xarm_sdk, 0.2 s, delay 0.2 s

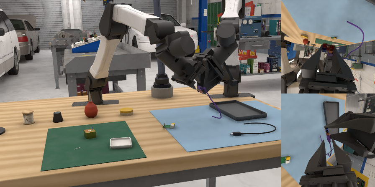R 358 58 123, -18 71 -68, -20 65 74, 24. L 335 91 96, 24 -72 -65, 95 30 2, 34. Camera 1370 -215 341, -97 8 -23, 9 100 -3
right.set_servo_cartesian([357.8, 57.7, 123.4, 132.5, 1.2, -164.4])
right.set_gripper_position(272)
left.set_servo_cartesian([335.0, 91.1, 96.2, 178.5, 49.3, 106.2])
left.set_gripper_position(385)

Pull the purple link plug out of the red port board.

right.set_servo_cartesian([355.9, 61.2, 132.7, 131.9, 2.2, -163.1])
left.set_servo_cartesian([335.8, 89.9, 97.2, 178.2, 49.7, 105.8])
left.set_gripper_position(341)
